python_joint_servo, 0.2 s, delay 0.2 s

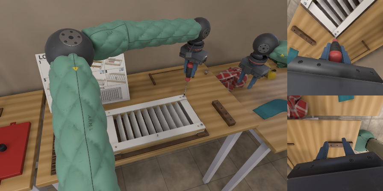R joints 108 77 -100 116 -83 95 116, 642 -477 161, 0 0 -100, -97 -23 0, 44. L joints 113 5 -104 85 114 -81 17, 741 -218 214, -1 0 -100, 85 52 -1, 29. Torso joints 599. Base. Camera 139 193 736, 68 -21 -70, -29 -96 1
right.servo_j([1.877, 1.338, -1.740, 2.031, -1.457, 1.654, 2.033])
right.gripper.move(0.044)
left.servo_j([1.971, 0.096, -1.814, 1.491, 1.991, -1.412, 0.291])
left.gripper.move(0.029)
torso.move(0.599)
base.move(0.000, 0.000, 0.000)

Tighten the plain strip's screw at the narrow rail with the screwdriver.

right.servo_j([1.878, 1.337, -1.739, 2.030, -1.456, 1.655, 2.033])
left.servo_j([2.001, 0.088, -1.864, 1.496, 2.027, -1.366, 0.624])
left.gripper.move(0.000)
torso.move(0.598)
